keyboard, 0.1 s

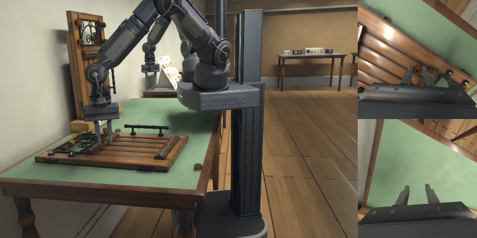R -189 252 1846, 0 100 0, 95 0 31, 42. L -263 309 910, 0 100 0, -97 0 -23, 24. Base. Camera 385, -1 26 97, 100 4 0

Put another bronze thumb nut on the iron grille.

L> a23 q1 x7
